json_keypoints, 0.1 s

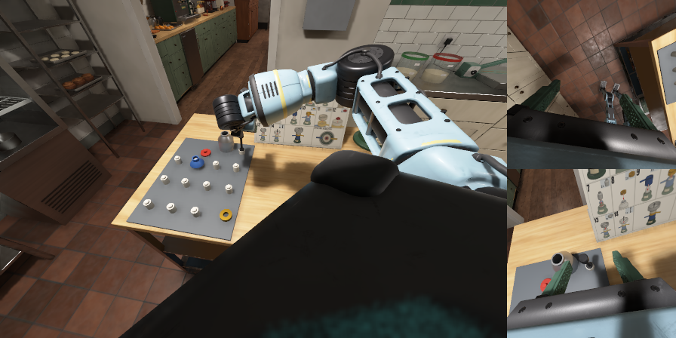R 578 -375 1008, 45 -56 -70, -78 -63 0, 75. L 472 410 1162, 0 0 -100, 0 -100 0, 110. Base. Head -40 48. Camera 136 -51 1382, 51 -43 -74, -64 -77 0
{"right": {"points": [524.6, -308.0, 1091.7, 615.0, -344.8, 1007.3, 541.3, -404.6, 1007.8]}, "left": {"points": [472.2, 409.9, 1281.5, 472.3, 345.1, 1161.4, 472.3, 475.1, 1161.6]}, "base": [0.0, 0.0, 0.000], "head": [-0.698, 0.836]}

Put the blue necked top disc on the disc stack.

{"right": {"points": [551.4, -254.2, 1075.7, 644.2, -284.5, 991.4, 574.8, -349.3, 991.8]}, "left": {"points": [472.7, 410.4, 1280.4, 472.6, 345.5, 1160.3, 472.6, 475.5, 1160.4]}}
